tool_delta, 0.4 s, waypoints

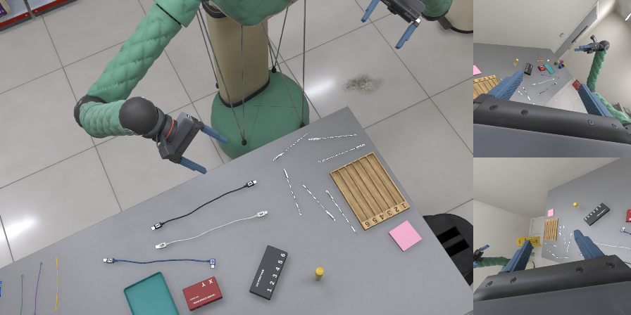R -136 1159 538, 75 64 -20, -60 52 -61, 83. L 321 1161 894, -58 24 -78, -78 -43 45, 110. Camera 1692, -6 91 41, 100 6 0

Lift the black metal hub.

R497570598490472539500 L500500500500500500500
